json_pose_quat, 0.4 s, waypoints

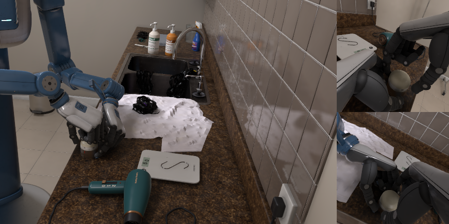R 588 146 61, -14 15 -98, 71 71 1, 45, tips 21 20 177, 22 111 178, 8 62 105, -14 57 94, -31 56 84. L 584 158 19, 5 -73 -68, -100 -7 0, 36, tips 22 -28 177, 21 -108 178, 9 -62 105, -14 -57 94, -31 -55 84. Camera 1529 -447 721, -62 66 -43, 69 72 10
{"right": {"position": [0.588, 0.146, 0.061], "rotation": [0.093, -0.379, -0.919, -0.044], "gripper": 0.045, "thumb": [0.021, 0.020, 0.177], "index": [0.022, 0.111, 0.178], "middle": [0.008, 0.062, 0.105], "ring": [-0.014, 0.057, 0.094], "little": [-0.031, 0.056, 0.084]}, "left": {"position": [0.584, 0.158, 0.019], "rotation": [0.273, 0.671, -0.623, 0.294], "gripper": 0.036, "thumb": [0.022, -0.028, 0.177], "index": [0.021, -0.108, 0.178], "middle": [0.009, -0.062, 0.105], "ring": [-0.014, -0.057, 0.094], "little": [-0.031, -0.055, 0.084]}}

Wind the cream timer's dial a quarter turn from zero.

{"right": {"position": [0.587, 0.147, 0.059], "rotation": [0.094, -0.380, -0.919, -0.041], "gripper": 0.040, "thumb": [0.021, 0.025, 0.177], "index": [0.022, 0.107, 0.178], "middle": [0.009, 0.062, 0.105], "little": [-0.030, 0.056, 0.084]}, "left": {"position": [0.584, 0.158, 0.021], "rotation": [0.268, 0.670, -0.626, 0.295], "gripper": 0.018, "thumb": [0.022, -0.041, 0.174], "index": [0.023, -0.094, 0.176], "middle": [0.009, -0.061, 0.101], "ring": [-0.014, -0.058, 0.090], "little": [-0.030, -0.056, 0.081]}}
